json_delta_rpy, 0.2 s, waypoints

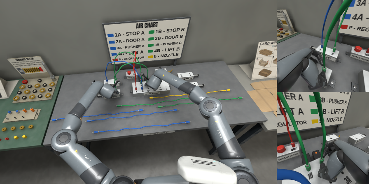R 783 33 47, 35 41 -84, 72 -69 -4, 8, tips 17 29 107, 25 62 108, 6 45 63, -14 43 56. L 728 274 49, 34 -43 -84, -68 -73 11, 9, tips 15 -28 108, 25 -62 109, 6 -45 64, -14 -42 57. Base. Camera 33 140 854, 64 -3 -77, -8 -100 -3

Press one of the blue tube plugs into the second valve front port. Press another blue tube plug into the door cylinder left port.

{"right": {"position": {"x": -5.2, "y": -7.1, "z": 9.1}, "rotation": {"roll": 0.8, "pitch": 1.3, "yaw": 0.0}, "grip": 0.10, "thumb": {"thumb_x": 0.0, "thumb_y": -0.6, "thumb_z": 0.1}, "index": {"index_x": -0.2, "index_y": 1.6, "index_z": 0.0}, "middle": {"middle_x": 0.0, "middle_y": -1.5, "middle_z": 6.6}, "ring": {"ring_x": 0.0, "ring_y": -1.0, "ring_z": 5.6}}, "left": {"position": {"x": -6.0, "y": 7.7, "z": 7.8}, "rotation": {"roll": -0.4, "pitch": 0.0, "yaw": 0.0}, "grip": 0.11, "thumb": {"thumb_x": 1.7, "thumb_y": 0.8, "thumb_z": 0.0}, "index": {"index_x": 0.5, "index_y": -3.3, "index_z": 0.0}, "middle": {"middle_x": 0.0, "middle_y": 1.0, "middle_z": 7.8}, "ring": {"ring_x": 0.0, "ring_y": 2.6, "ring_z": 6.7}}, "base": {"forward": 0.1, "left": 0.0, "turn_left": 0.0}}
